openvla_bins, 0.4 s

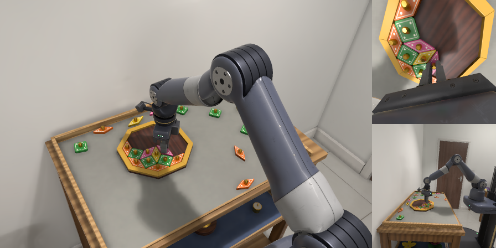R -70 76 1087, -4 74 67, 16 -66 73, 12. Base. Camera 831, 4 -74 -67

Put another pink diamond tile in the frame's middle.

127 130 129 127 126 126 18 128 128 128
